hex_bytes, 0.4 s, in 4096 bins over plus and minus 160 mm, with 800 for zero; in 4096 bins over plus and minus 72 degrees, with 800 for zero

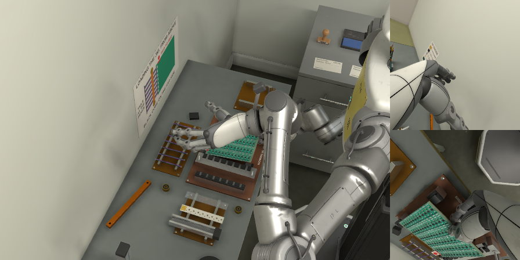R 262 1406 1137, -98 19 7, 19 98 -4, 0, tips 17 44 134, 25 56 135, 7 56 135, -11 46 60. L 8 912 793, -68 33 65, 64 -16 75, 104, tips 9 10 133, 25 -112 135, 7 -113 135, -11 -113 131. Base. Camera 1465, 1 77 64, 100 -1 0

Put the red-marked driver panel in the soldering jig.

7FC8878126567FF7E8FFF800800800800800800800800800800800800800800800800800800000800800800800800800800800800800800800800800800
